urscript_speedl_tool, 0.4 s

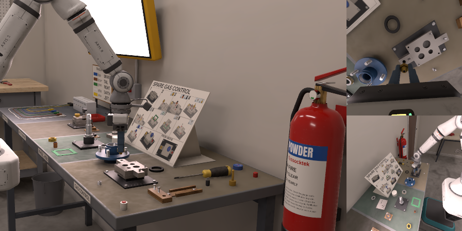R -165 376 1408, 0 100 1, 6 1 -100, 21. Camera 465, 1 18 98, 100 -3 0

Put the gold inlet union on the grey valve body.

speedl(in_tool([0.000, -0.001, 0.003, -0.01, 0.00, -0.02]), a=5)
rq_move(254)
